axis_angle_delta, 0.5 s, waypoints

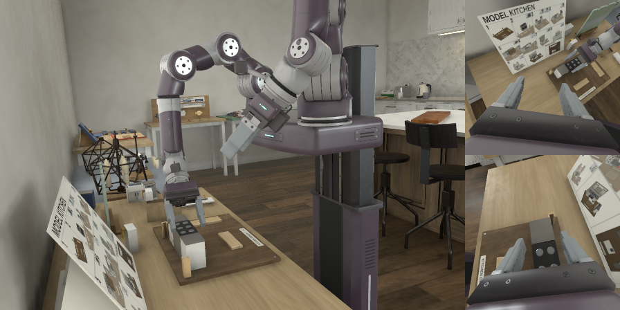R 379 13 912, 3 71 -71, 100 -4 1, 71. L 329 268 1155, 51 -43 -75, -64 -77 0, 71. Base. Camera 601 945 1276, -36 -92 -19, -93 37 -5

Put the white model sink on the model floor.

right position: -0.1 -19.3 1.2; rotation: -0.04 0.02 -1.00 23.8
left position: 0.0 -0.1 0.0; rotation: 0.90 -0.38 0.23 0.1
base: 0.0 0.0 0.0
